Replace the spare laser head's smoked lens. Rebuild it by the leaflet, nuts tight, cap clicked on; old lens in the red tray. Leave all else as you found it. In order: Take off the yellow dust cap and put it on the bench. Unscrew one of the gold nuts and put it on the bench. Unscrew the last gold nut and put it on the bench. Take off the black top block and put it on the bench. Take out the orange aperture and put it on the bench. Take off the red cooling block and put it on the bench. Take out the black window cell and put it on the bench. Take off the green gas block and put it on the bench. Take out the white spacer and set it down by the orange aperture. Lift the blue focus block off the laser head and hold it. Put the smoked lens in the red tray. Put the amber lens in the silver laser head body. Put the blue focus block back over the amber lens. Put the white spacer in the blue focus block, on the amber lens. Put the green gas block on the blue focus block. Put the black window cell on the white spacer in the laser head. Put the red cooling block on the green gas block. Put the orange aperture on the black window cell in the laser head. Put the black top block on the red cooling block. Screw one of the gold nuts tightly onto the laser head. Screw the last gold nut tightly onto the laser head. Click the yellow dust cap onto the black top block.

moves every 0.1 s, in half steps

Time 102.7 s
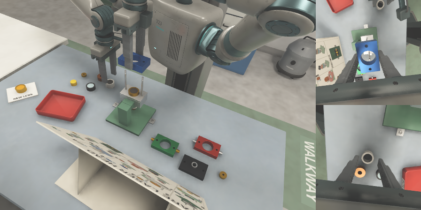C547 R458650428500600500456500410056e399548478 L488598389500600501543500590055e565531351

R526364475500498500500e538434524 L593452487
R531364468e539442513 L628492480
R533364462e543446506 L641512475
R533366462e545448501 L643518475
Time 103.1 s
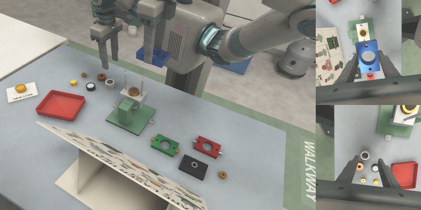C547 R462627423500600500457500410056e406537482 L506593386499600500543500590055e582532350

R531366463 L641520475
R533368462 L640518478
R537372456 L640518478
R547386440e564458457 L640518478e631582496
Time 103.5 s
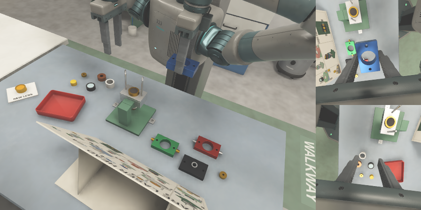C547 R467605416500600500457500410056e413529481 L529596382499600500543500590055e605543346

R559408423e576462435 L636518478e625586503
R574438408 L616516483499500498500
R580468398 L589512487
R579500396 L552506493
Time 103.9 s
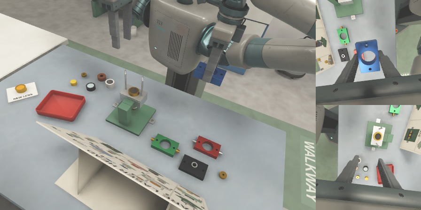C547 R479592402500600501457501410056e426524469 L549599378499600500543500590055e624557347

R571528407e571510398
R550568437e543522422
R525604468e513530443 L500498504
R507632492e488540457
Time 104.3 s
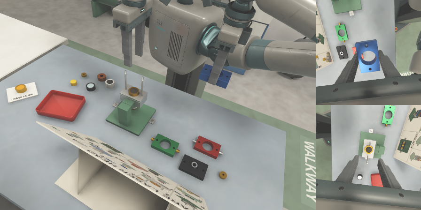C547 R488601389500600501457501410056e435527455 L552600377500600500543500590055e626559347

R500640500
R500638504
R500628504
R502602504
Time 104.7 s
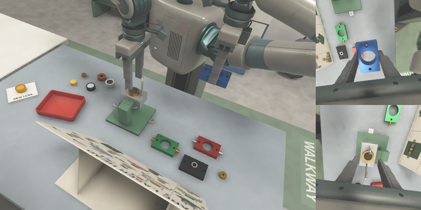C547 R488624389500600501457501410056e432534448 L552600378500600500543500590055e626559347

R502570504
R500538504
hold
hold
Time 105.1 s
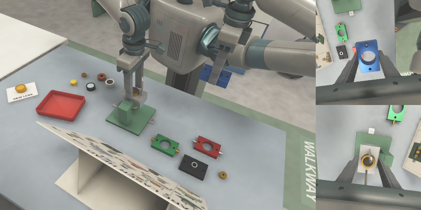C547 R488634389500600500457501410056e431538445 L552600378500600500543500590055e626559347

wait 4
L500496504
hold
hold
R500496504500500500460
R500498504500500500460
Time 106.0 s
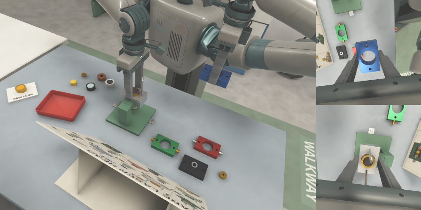C547 R488634389500600500457500410041e431538445 L552600378500600500543500590055e626559347

R499498503500500500460
R499498503
R499488503
R500470504e507486510
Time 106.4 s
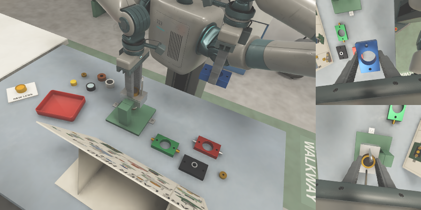C547 R488633389500600500457501410039e430538445 L552600378500600500543500590055e626559347

R499440503
R500406504
R499380503 L500496504
R500368504
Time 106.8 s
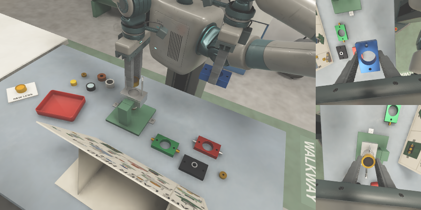C547 R488618389501600500457500410039e432533450 L552600378500600500543500590055e626559347

R502366504e522458532
R502364504e528458531
R488386503
R462426505
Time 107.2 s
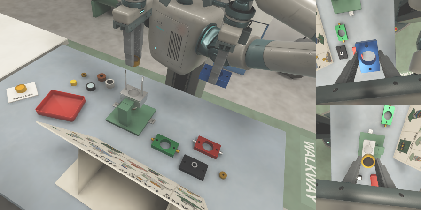C547 R488597389500600500457500410039e435526456 L552600378500600500543500590055e626559347

R434480505
R411530504
R399562506
R396578505e429544518
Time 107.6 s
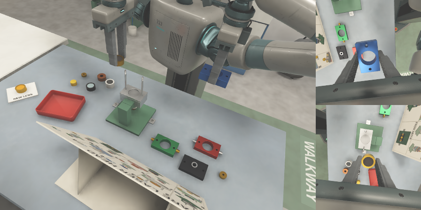C547 R473602389501600500457501410039e427530459 L552600378500600500543500590055e626559347

R394580506
R396580505
R395580507
R394580506
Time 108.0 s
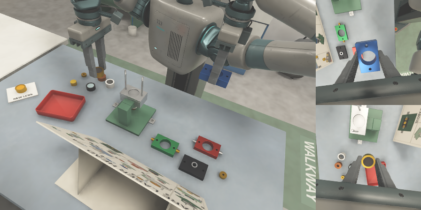C547 R456615389501600500457501410039e415538463 L552600378500600500543500590055e626559347

R394580506
R396580505e445554519
R396580505
R396580505
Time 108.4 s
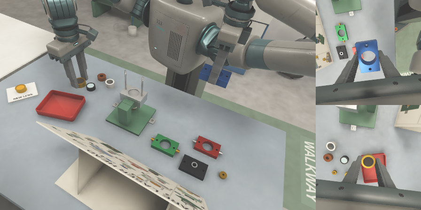C547 R438629390501600501457501410039e405547466 L552600378500600500543500590055e626559347

R396580505
R394580506499502503500
R405572505
R425558505
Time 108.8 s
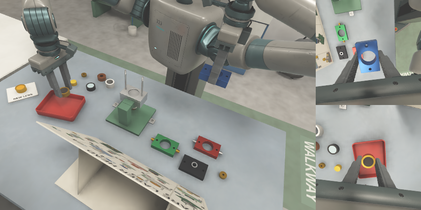C547 R422642390500600501456501410039e397557469 L552600378500600500543500590055e626559347

R451536503
R475518503
hold
hold
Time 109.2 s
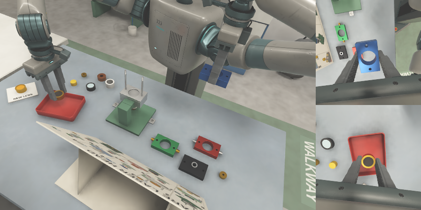C547 R417646390500600500456500410039e395561471 L552600378500600500543500590055e626559347

hold
R499516503e500506496
R499536503e497516493
R499560503e492530488
R499574503e491538485
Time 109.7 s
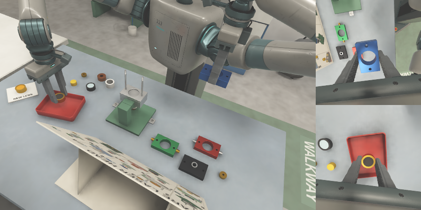C547 R417651390500600500456500410039e394563470 L552600378500600500543500590055e626559347

R499568503e491536486
R500552504e493528490
R502528504e497516493
hold
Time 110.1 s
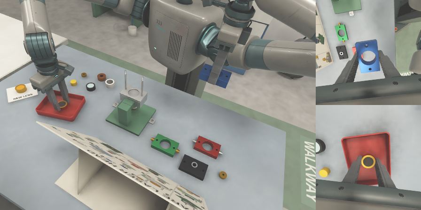C547 R417661390500600500456500410039e393567468 L552600378500600500543500590055e626559347

hold
hold
hold
R499500503499500498517
hold
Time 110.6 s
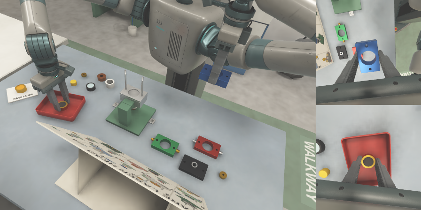C547 R417661390500600500456500410044e393568468 L552600378500600500543500590055e626559347

hold
hold
R501488502
R501472502
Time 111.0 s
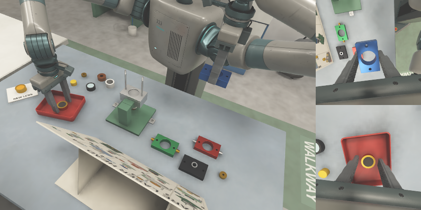C547 R417661390500600500456500410056e393568468 L552600378500600500543500590055e626559347

R501444502
R499412503
R486398509
R466404516e505460533
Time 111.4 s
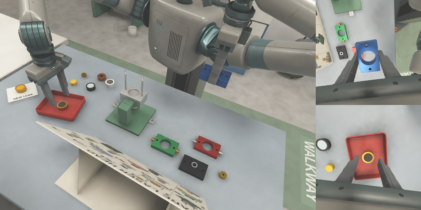C547 R416650390500600500456500410056e394563471 L552600378500600500543500590055e626559347

R437436530
R411472540
R390500548
R383516551
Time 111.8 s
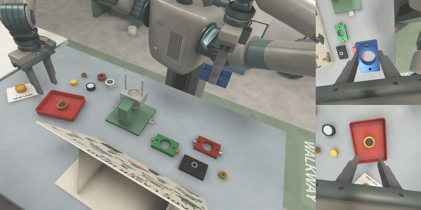C547 R404642395501600500456500410056e391561479 L552600378500600500543500590055e626559347

R381518552e473528550
R381518552501500502500
R383516551
R383518551
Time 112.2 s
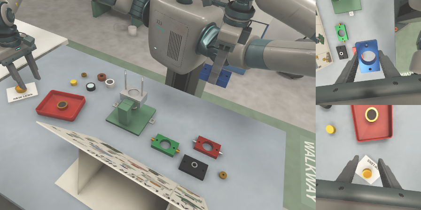C547 R384645404501600500456500410056e387566488 L552600378500600500543500590055e626559347

R393516546
R414512538
R444506526
hold
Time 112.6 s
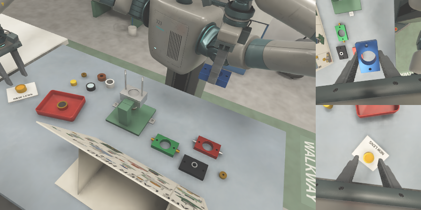C547 R368648410501600500456501410056e384571493 L552600378500600500543500590055e626559347

hold
R499498503
hold
hold
R500510500
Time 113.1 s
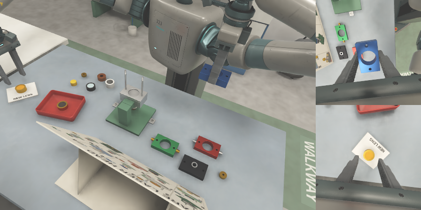C547 R367648411500600500456500410056e384571494 L552600378500600500543500590055e626559347

R502524499
R504548498500498500500e497518488
R504562498
R503560501
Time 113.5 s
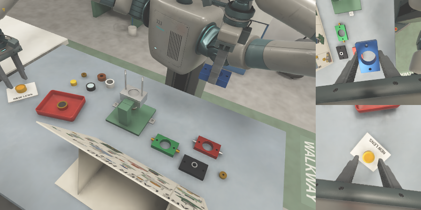C547 R367654410500600500457500410056e384573493 L552600378500600500543500590055e626559347

R501546502
R501526502
hold
hold
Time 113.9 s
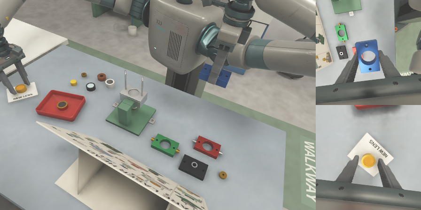C547 R367661410500600500457500410056e383576492 L552600378500600500543500590055e626559347

hold
R501498502500500500460
R501498502500500500460
R501498502500500500460
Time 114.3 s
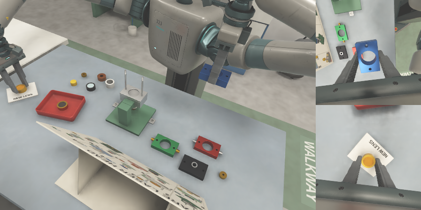C547 R367661410500600500457500410038e383576492 L552600378500600500543500590055e626559347

R501498502500500500490
R501494502500500500490
R501476502498500501490
R503452501
R517418499
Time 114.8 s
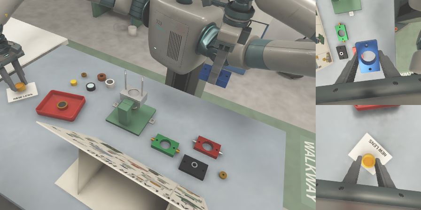C547 R368657410500600500457500410038e383575493 L552600378500600500543500590055e626559347

R538396495e517448499
R568396490e521440492
R599410484e523442487
R618428482502500499500e524448480
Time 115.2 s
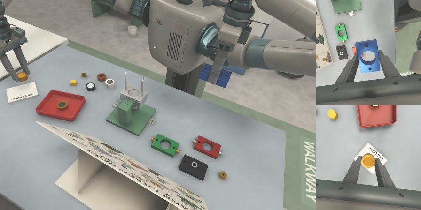C547 R379641408499600500457499410038e386566493 L552600378500600500543500590055e626559347

R627436482e526450476
R628438481e528450471
R630438481e530450470
R630438481e532450465
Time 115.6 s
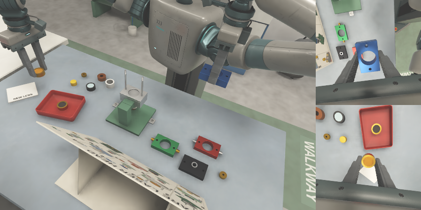C547 R400631404499600500457500410038e391557489 L552600378500600500543500590055e626559347

R630440481e537450461
R628438481e540450459
R628440481e546448456
R628438481e549448455
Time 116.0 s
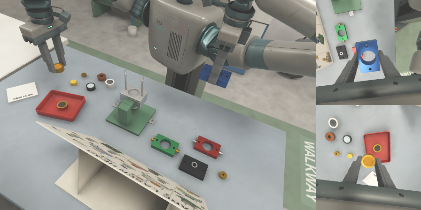C547 R422621401499600500457500410038e397548483 L552600378500600500543500590055e626559347

R628438481e553448453
R628438481e557448451
R628438481e560450449
R630440481e566450449
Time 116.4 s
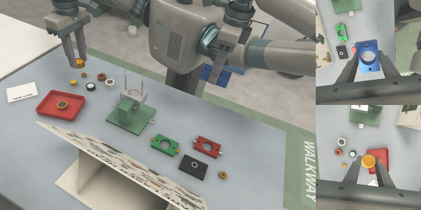C547 R443611397499600500457500410038e407539475 L552600378500600500543500590055e626559347

R630440481e571452449
R628440481e574454450
R628438481e579456452
R628438481e582458453
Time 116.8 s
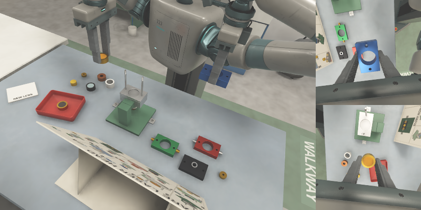C547 R464601393499600500457500410038e419530467 L552600378500600500543500590055e626559347

R628440481e586460453
R625452483e586466453
R617472485
R582526490
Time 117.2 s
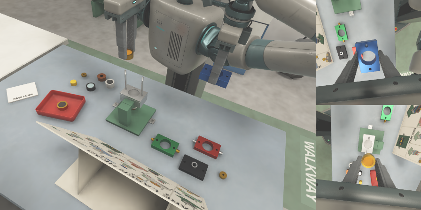C547 R485594390499600501457500410038e434524460 L552600378500600500543500590055e626559347

R544580495
R512622501e487534462
R499634503e480538463
R500614504e485534467
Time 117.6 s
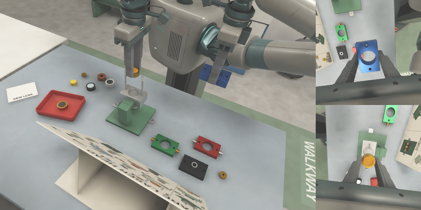C547 R488613389500600501457501410038e435528453 L552600378500600500543500590055e626559347

R503586505e490528474
R502550504
hold
hold
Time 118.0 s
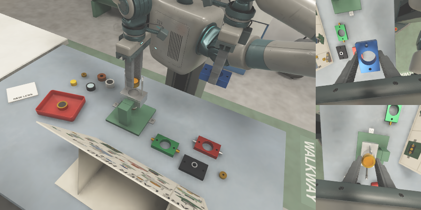C547 R488622389500600500457500410038e433531450 L552600378500600500543500590055e626559347

hold
hold
hold
R501512502
R501526502
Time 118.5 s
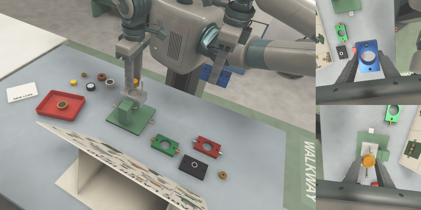C547 R488622389500600500457500410038e433531450 L552600378500600500543500590055e626559347

R499544503
R499550503
R500546504
R500536504
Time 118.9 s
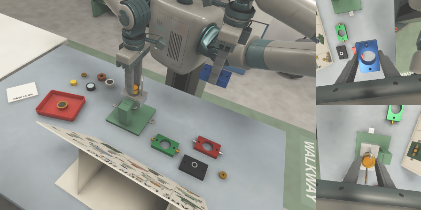C547 R488630389500600500457500410038e433534447 L552600378500600500543500590055e626559347

R502520504
hold
hold
R499498503
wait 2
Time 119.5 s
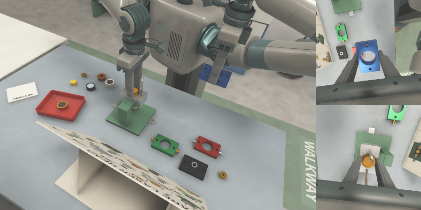C547 R488633389500600500457500410038e432535446 L552600378500600500543500590055e626559347

R499502503500502500500
R501504502
hold
R502502504500500500518
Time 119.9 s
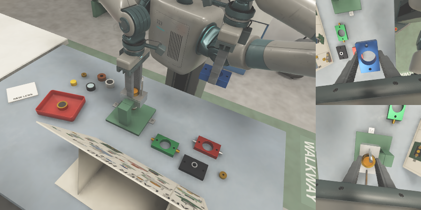C547 R488634389500600501456500410038e433536446 L552600378500600500543500590055e626559347

hold
hold
R499498503
R499494503
R499478503
